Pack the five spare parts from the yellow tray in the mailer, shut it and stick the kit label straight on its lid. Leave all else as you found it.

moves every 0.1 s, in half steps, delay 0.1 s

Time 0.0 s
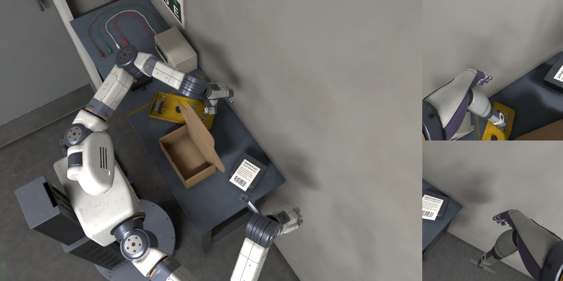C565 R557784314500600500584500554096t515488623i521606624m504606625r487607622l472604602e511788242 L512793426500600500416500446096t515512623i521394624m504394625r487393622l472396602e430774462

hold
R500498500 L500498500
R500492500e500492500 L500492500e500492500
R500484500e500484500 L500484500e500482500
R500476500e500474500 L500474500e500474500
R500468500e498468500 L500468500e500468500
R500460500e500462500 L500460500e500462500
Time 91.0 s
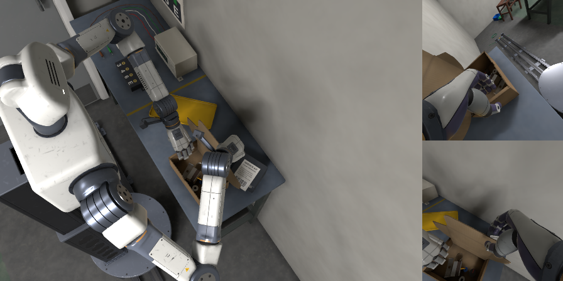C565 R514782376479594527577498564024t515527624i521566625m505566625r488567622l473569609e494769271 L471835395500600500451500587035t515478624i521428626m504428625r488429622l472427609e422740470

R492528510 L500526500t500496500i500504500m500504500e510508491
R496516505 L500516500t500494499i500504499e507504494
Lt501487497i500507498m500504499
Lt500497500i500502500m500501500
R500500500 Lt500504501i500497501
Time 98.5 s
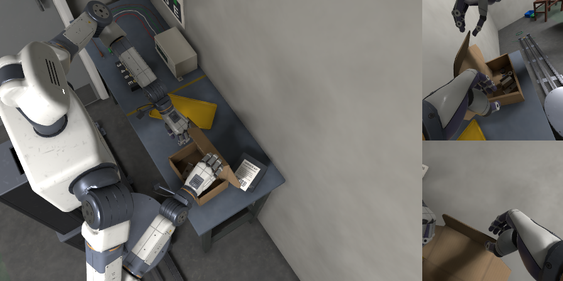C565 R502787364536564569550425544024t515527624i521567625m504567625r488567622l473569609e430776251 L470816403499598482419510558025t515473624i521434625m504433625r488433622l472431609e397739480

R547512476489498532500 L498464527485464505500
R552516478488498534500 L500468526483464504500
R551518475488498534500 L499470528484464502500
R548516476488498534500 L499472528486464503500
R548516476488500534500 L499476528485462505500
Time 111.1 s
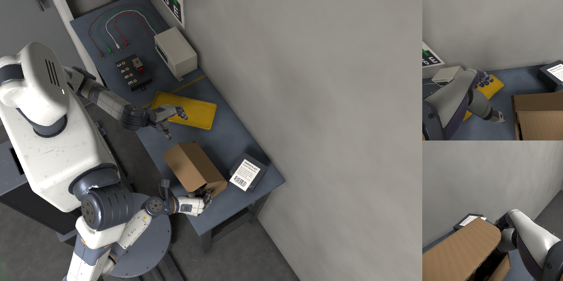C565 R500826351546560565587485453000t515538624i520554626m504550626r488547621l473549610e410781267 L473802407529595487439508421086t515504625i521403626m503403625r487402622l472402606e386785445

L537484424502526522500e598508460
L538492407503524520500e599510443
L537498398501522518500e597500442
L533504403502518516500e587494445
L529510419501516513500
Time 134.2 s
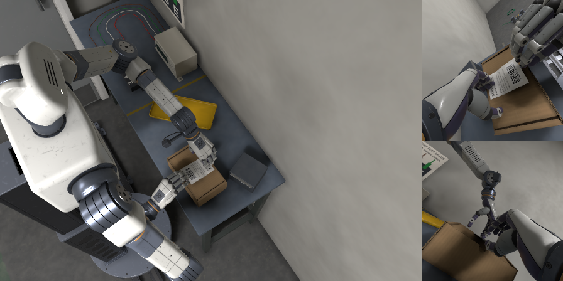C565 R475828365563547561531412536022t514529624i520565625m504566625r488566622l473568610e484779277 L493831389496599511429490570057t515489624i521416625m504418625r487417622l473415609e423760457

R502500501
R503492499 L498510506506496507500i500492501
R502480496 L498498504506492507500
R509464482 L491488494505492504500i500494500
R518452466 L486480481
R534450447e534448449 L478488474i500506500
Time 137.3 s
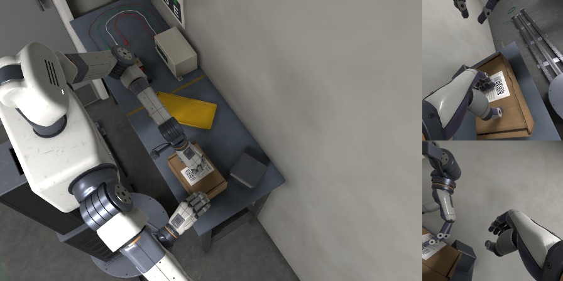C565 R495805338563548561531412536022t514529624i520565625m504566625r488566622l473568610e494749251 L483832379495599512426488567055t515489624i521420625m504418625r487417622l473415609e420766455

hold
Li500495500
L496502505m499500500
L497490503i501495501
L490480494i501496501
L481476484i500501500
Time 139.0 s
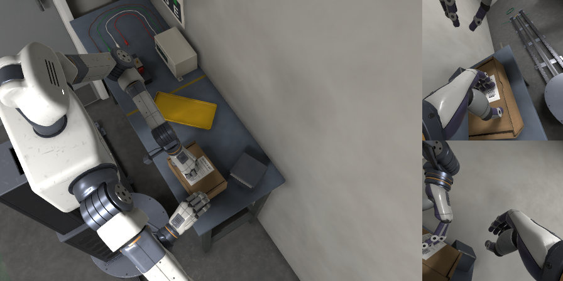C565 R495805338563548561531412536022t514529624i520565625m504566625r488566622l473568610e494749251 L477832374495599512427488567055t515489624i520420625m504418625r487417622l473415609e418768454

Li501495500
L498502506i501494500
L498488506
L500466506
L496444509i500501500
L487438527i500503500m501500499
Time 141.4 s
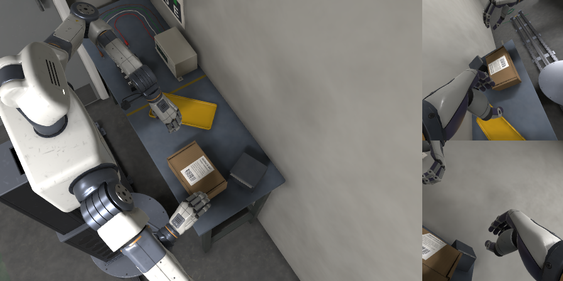C565 R495805338563548561531412536022t514529624i520565625m504566625r488566622l473568610e494749251 L460799410493599513427486566056t515489624i521418625m504418625r487417622l473415609e391740481

hold
hold
hold
hold
hold
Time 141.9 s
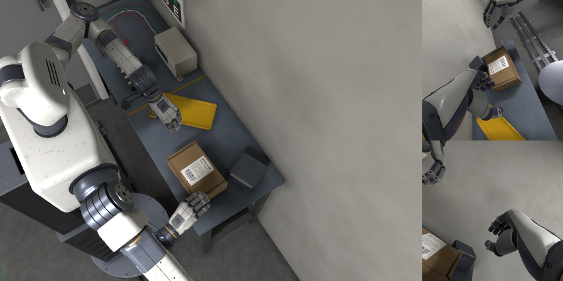C565 R495805338563548561531412536022t514529624i520565625m504566625r488566622l473568610e494749251 L460799410493599513427486566056t515489624i521418625m504418625r487417622l473415609e391740481

hold
hold
hold
hold
hold
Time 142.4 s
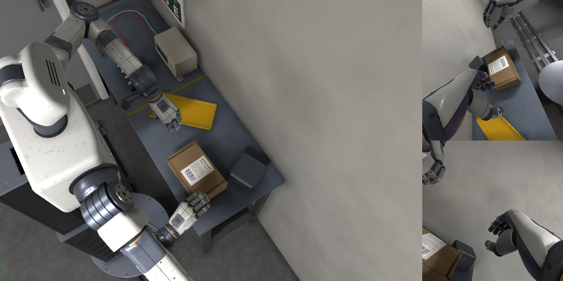C565 R495805338563548561531412536022t514529624i520565625m504566625r488566622l473568610e494749251 L460799410493599513427486566056t515489624i521418625m504418625r487417622l473415609e391740481

done
